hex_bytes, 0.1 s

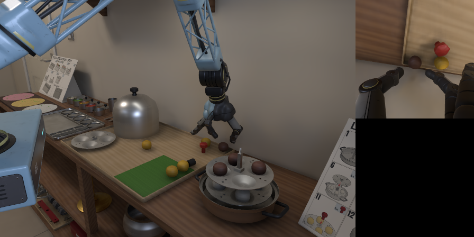R 175 436 1011, 20 94 28, -80 0 59, 54, tips 0 -40 176, 30 122 160, 0 37 178, -30 125 157. Camera 1328, 0 34 94, 100 1 0

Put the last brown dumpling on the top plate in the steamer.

7FF8078058088057FAA56800800800800800800800800800800800800
